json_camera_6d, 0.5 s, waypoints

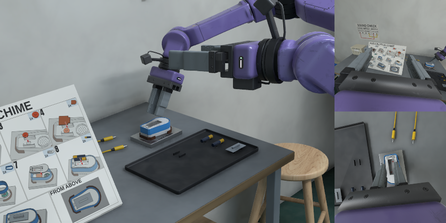R -34 -2 1609, -31 95 1, -71 -23 66, 22. L 42 -89 908, -85 -9 53, 53 -18 83, 94. Base. Camera 684, -4 -93 -37
{"right": {"position": [-0.034, -0.002, 1.609], "rotation": [-0.634, -0.195, -0.748, -0.711, -0.235, 0.663], "gripper": 0.022}, "left": {"position": [0.042, -0.089, 0.908], "rotation": [-0.018, -0.980, -0.197, 0.533, -0.176, 0.828], "gripper": 0.094}, "base": [0.000, 0.000, 0.000]}

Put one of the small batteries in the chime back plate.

{"right": {"position": [0.130, 0.019, 1.563], "rotation": [-0.596, -0.329, -0.733, -0.699, -0.236, 0.675], "gripper": 0.019}, "left": {"position": [0.043, -0.089, 0.908], "rotation": [-0.018, -0.980, -0.197, 0.533, -0.176, 0.828], "gripper": 0.094}, "base": [0.000, 0.000, -0.001]}
